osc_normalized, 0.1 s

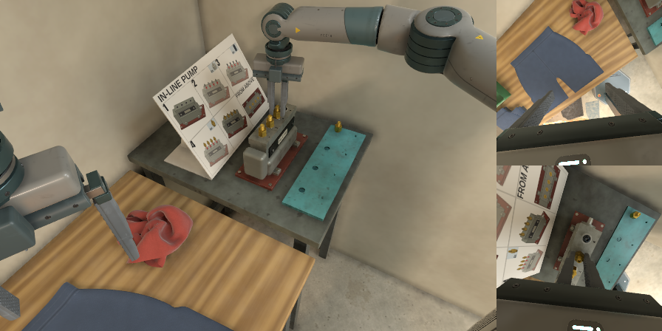R 794 -110 171, 0 0 -100, -71 -70 0, 21. L 411 437 394, 0 0 -100, 0 -100 0, 128. Base. Camera 150 325 752, 62 -31 -72, -50 -87 -5

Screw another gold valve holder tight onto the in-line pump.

[0.000, 0.000, 0.000, 0.000, 0.000, -0.330, 0.99, 0.000, 0.000, 0.000, 0.000, 0.000, 0.000, -1.00, 0.000, 0.000, 0.000]
